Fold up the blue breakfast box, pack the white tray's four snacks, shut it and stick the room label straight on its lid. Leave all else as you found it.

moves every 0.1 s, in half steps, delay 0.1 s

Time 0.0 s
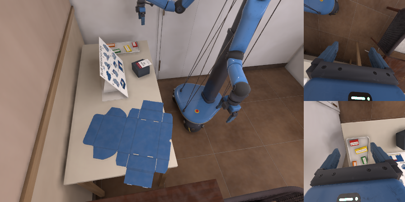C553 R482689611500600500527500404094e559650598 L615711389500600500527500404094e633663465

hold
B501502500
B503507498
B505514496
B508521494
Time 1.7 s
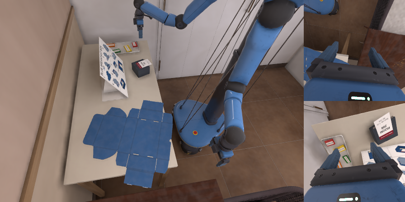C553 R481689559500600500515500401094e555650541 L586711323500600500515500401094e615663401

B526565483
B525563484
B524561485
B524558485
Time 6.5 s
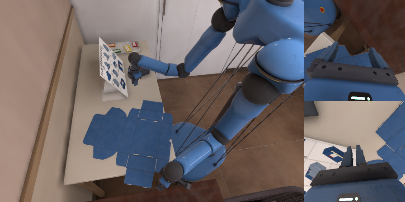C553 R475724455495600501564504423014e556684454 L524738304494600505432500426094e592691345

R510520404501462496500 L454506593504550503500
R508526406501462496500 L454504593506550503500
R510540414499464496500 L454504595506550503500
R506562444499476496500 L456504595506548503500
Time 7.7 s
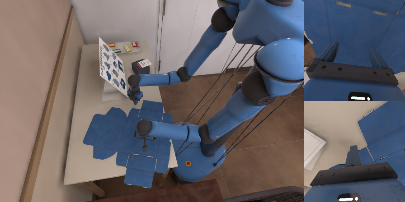C553 R478742429500600500588500452000e556684446 L498741361503599516401501515094e576689346

R502498500
R502498502 L500504500
R500492510 L500522508
R501490514 L501538514
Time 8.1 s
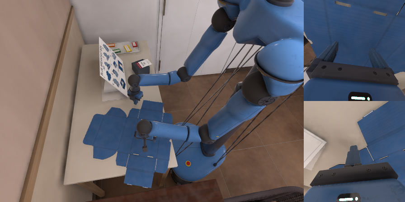C553 R478742429500600500588500452000e556684446 L498742361503599517401500515094e576689346

R500520508 L500534510
R500550500 L499522504
R499548494 L500522500
R498532487 L500528498
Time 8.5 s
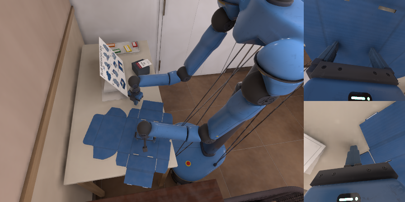C553 R478747430500600500588500452000e557684446 L498748363503599517401500515093e576689346

R497516485 L502530498
R495510481
R495508475
R493508470
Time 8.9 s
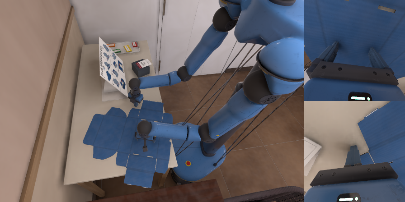C553 R479749428499600501588501452000e555683445 L498748363502599516401500515093e575689347

R492504478
R492498486498500500500
R493484493
R494470491
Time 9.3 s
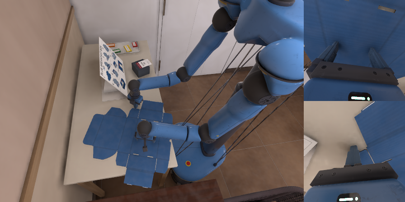C553 R478749426500600501588500452000e555683444 L498748363502599516401500515093e575689347

R493462484
R494460480
R492462476
R491466474
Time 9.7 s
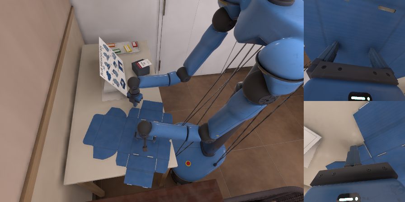C553 R478740423500600500588500452000e555683444 L498748363502599516401500515094e575689347

R489468470
R491472464
R489478459
R488484455
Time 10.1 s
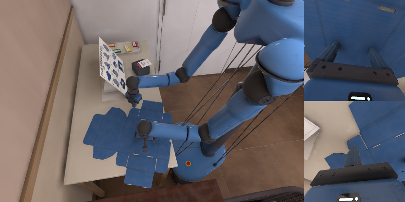C553 R477733416499600500588501452000e552682441 L498748363502599516401500515094e575689347

R489492449
R488502445
R486514442
R484524442
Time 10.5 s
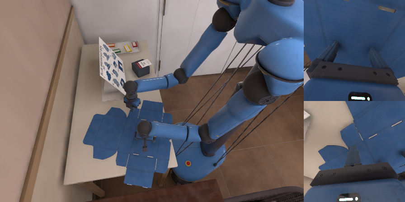C553 R475732405500600500588500452000e549679436 L498748363502599516401500515094e575689347

R488536447
R490546453
R491552464
R491552474
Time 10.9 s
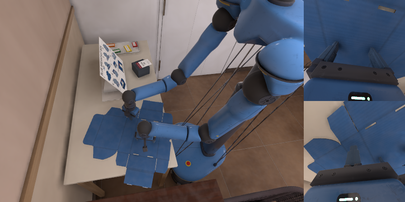C553 R474740394500600500588500452000e544675430 L498748363502599516401500515094e575689347

R492536486
R495520495
hold
hold
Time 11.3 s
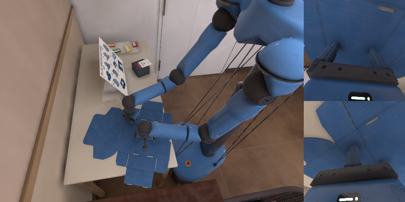C553 R473747392500600500588500452000e542673428 L498748363502599516401500515094e575689347

hold
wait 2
R492506499
hold
hold
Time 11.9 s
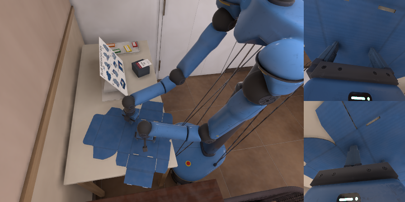C553 R473747392500600500588500452000e542673428 L498748363502599516401500515094e575689347

hold
R498470524
R503442551
R506456574
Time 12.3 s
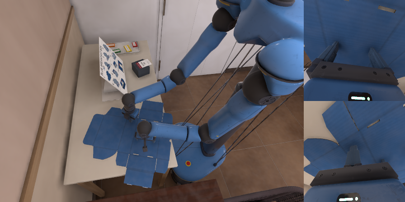C553 R473742396499600500588501452000e543674429 L498748363502599516401500515094e575689347

R510486589
R510504598
R510510598
R512512596
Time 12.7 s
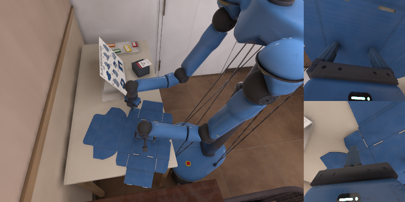C553 R476738416499600500588500452000e550681439 L498748363502599516401500515094e575689347

R510518589
R504540554
R498558512
R496554491
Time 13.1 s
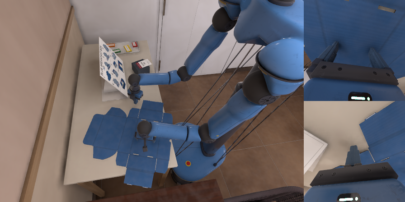C553 R478745431500600500588500452000e556684446 L498748363502599516401500515094e575689347

R493536484
R493518482
R492514478
R491514470
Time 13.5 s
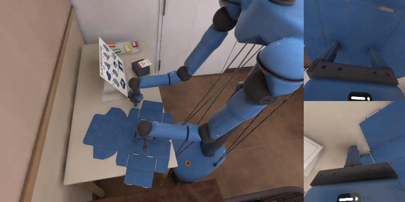C553 R478749429500600501588501452000e555683445 L498748363502599515401500515094e575689347

R491512464
R491508470
R493502480
R494490487
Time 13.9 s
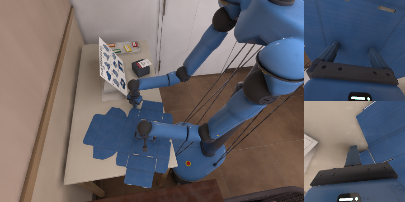C553 R477749426500600501588500452000e554683444 L498748363502599516401500515094e575689347

R494474487
R495464483
R494462478
R493464474
